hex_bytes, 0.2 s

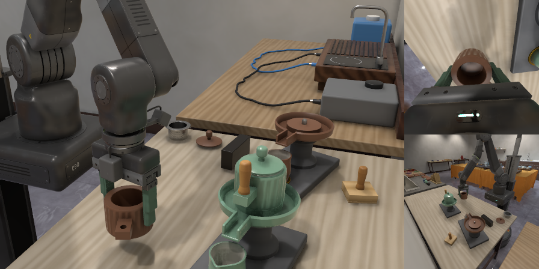R -123 427 646, 0 100 0, 83 1 -56, 81. Base. Camera 1310, 0 40 91, 100 -1 0

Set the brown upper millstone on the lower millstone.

9FA8846D57EF80C8DF59C800800800
